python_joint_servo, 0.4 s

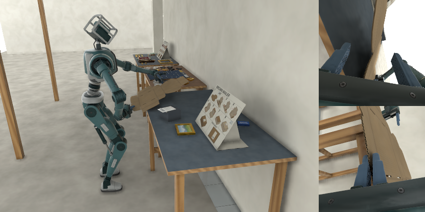R joints 35 51 -120 103 71 63 -126, 273 -100 793, 64 77 3, -1 -3 100, 5. L joints 55 39 -62 45 -28 76 -43, 580 215 925, 16 -97 -16, -46 -21 86, 76. Torso joints 411. Base. Camera 172 -2210 1567, 14 93 -34, 99 -16 -2
right.servo_j([0.617, 0.892, -2.089, 1.799, 1.242, 1.091, -2.191])
right.gripper.move(0.005)
left.servo_j([0.951, 0.681, -1.081, 0.784, -0.484, 1.334, -0.758])
left.gripper.move(0.076)
torso.move(0.411)
base.move(0.000, 0.000, 0.000)

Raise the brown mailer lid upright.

right.servo_j([0.622, 0.900, -2.090, 1.811, 1.274, 1.057, -2.186])
right.gripper.move(0.000)
left.servo_j([0.952, 0.569, -1.054, 0.681, -0.445, 1.383, -0.783])
left.gripper.move(0.056)
